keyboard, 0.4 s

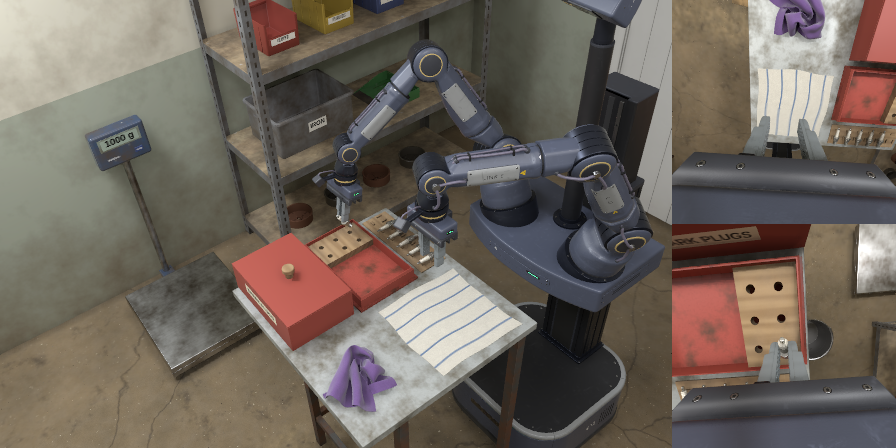R -93 1201 1432, -13 99 -10, -58 0 82, 10. L 120 993 1027, 1 100 0, -57 0 82, 36. Base. Camera 1301, -6 65 76, 100 9 0

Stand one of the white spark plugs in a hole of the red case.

R> a51 r5 s40 k15 j21 x10
